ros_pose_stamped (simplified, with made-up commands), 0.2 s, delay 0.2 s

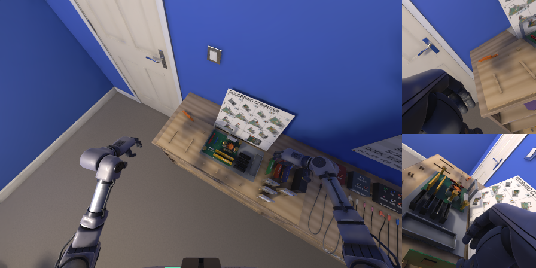R 405 -460 134, 7 7 -99, 68 72 10, 24, tips 15 28 125, 22 66 125, 5 67 125, -11 40 66, -27 37 59. L 432 342 246, 0 0 -100, -97 26 0, 32, tips 15 -23 124, 23 -71 125, 5 -70 125, -11 -40 66, -27 -38 59. Base. Head 0 66. Camera 220 0 926, 41 0 -91, 0 -100 0
right_pose: {position: {x: 0.4048, y: -0.4598, z: 0.1340}, orientation: {x: 0.368, y: 0.928, z: 0.048, w: 0.021}}
right_gripper: {position: 0.0237}
right_thumb: {thumb_x: 0.0151, thumb_y: 0.0276, thumb_z: 0.1246}
right_index: {index_x: 0.0222, index_y: 0.0662, index_z: 0.1252}
right_middle: {middle_x: 0.0050, middle_y: 0.0666, middle_z: 0.1251}
right_ring: {ring_x: -0.0113, ring_y: 0.0400, ring_z: 0.0659}
right_little: {little_x: -0.0270, little_y: 0.0374, little_z: 0.0591}
left_pose: {position: {x: 0.4315, y: 0.3416, z: 0.2456}, orientation: {x: 0.608, y: -0.794, z: 0.000, w: 0.001}}
left_gripper: {position: 0.0323}
left_thumb: {thumb_x: 0.0152, thumb_y: -0.0231, thumb_z: 0.1242}
left_index: {index_x: 0.0226, index_y: -0.0705, index_z: 0.1255}
left_middle: {middle_x: 0.0050, middle_y: -0.0704, middle_z: 0.1250}
left_ring: {ring_x: -0.0113, ring_y: -0.0399, ring_z: 0.0656}
left_little: {little_x: -0.0271, little_y: -0.0379, little_z: 0.0590}
base: {forward: 0.0000, left: 0.0000, turn_left: 0.000}
head: {pan: 0.002, tilt: 1.148}

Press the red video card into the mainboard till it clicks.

right_pose: {position: {x: 0.3590, y: -0.4982, z: 0.1252}, orientation: {x: 0.249, y: 0.967, z: 0.057, w: 0.019}}
right_gripper: {position: 0.0238}
right_thumb: {thumb_x: 0.0151, thumb_y: 0.0275, thumb_z: 0.1246}
right_index: {index_x: 0.0226, index_y: 0.0662, index_z: 0.1251}
right_ring: {ring_x: -0.0113, ring_y: 0.0400, ring_z: 0.0660}
right_little: {little_x: -0.0275, little_y: 0.0373, little_z: 0.0588}
left_pose: {position: {x: 0.4316, y: 0.3419, z: 0.2457}, orientation: {x: 0.608, y: -0.794, z: 0.000, w: 0.000}}
left_thumb: {thumb_x: 0.0158, thumb_y: -0.0233, thumb_z: 0.1242}
left_index: {index_x: 0.0225, index_y: -0.0705, index_z: 0.1255}
left_middle: {middle_x: 0.0050, middle_y: -0.0710, middle_z: 0.1250}
left_ring: {ring_x: -0.0115, ring_y: -0.0400, ring_z: 0.0653}
left_little: {little_x: -0.0275, little_y: -0.0382, little_z: 0.0588}
base: {forward: 0.0000, left: 0.0001, turn_left: 0.000}
